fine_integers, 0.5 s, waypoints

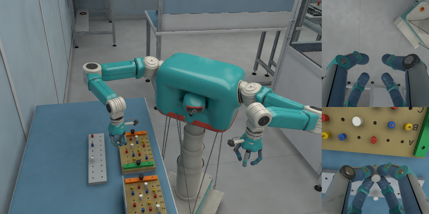R 449 -225 105, 0 0 -100, 100 -2 0, 10, tips 0 -12 123, 13 0 123, 0 12 123, -11 0 123. L 418 353 243, 1 0 -100, 0 -100 0, 32, tips 0 22 123, 22 0 123, 0 -23 124, -23 0 123. Base. Camera 1323 415 1045, -74 -36 -56, -46 89 4
44894,-22512,10488,22407,21989,-40,1047,0,-1218,12275,1285,0,12257,0,1169,12329,-1125,0,12293,41828,35313,24306,-31397,-21,-105,3197,0,2247,12302,2229,0,12326,0,-2290,12354,-2286,0,12295,0,0,0

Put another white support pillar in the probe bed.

39166,-12032,9376,22628,21946,-24,0,0,-931,12149,953,0,12133,0,741,12095,-566,0,12011,41880,35309,24330,-31437,-25,-77,3133,0,2254,12302,2238,0,12322,0,-2299,12350,-2296,0,12291,-4,1,-4
